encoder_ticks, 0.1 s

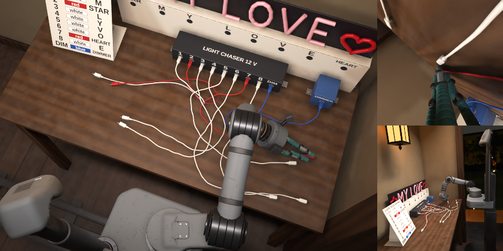R joints 69 -78 65 98 124 -73 91, 511 -343 21, 7 -86 -51, -3 51 -86, 18. Torso joints 735. Base. Camera -75 -123 1522, 34 14 -93, 35 -94 -1
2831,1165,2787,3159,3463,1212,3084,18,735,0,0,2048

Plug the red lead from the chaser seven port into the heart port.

2830,1165,2788,3159,3463,1212,3086,7,735,0,0,2048
